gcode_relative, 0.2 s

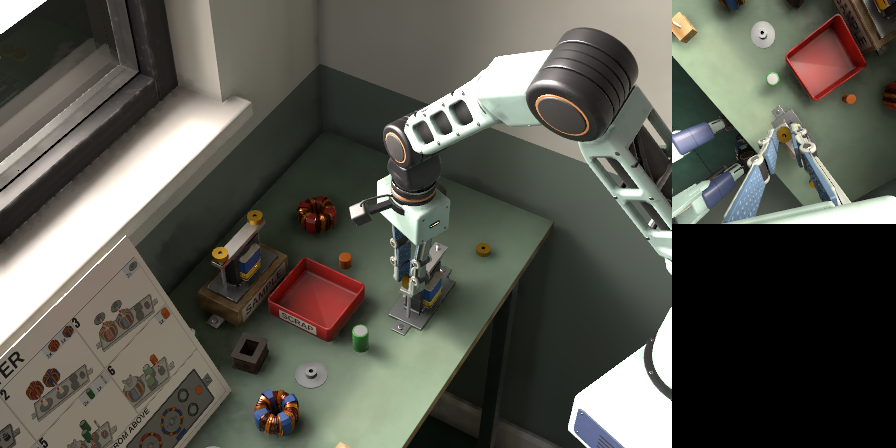R 445 147 868, 0 0 -100, 100 -1 0, 22. Camera -369 867 2120, 56 -40 -72, -61 -80 -3

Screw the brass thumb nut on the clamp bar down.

G91 G1 X0.0 Y0.0 Z0.0 A0.2 B0.1 C8.3 S37.4
